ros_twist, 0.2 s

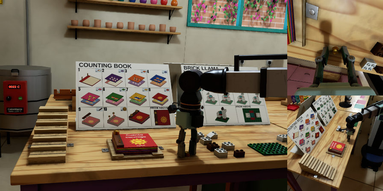R 525 -376 877, 0 0 -100, -94 -34 0, 36. Camera 870 413 1202, -23 -96 -17, -97 23 5

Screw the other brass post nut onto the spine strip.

twist: {linear: {x: 0.000, y: 0.000, z: 0.000}, angular: {x: 0.00, y: 0.00, z: 0.00}}
gripper: {position: 0.009}
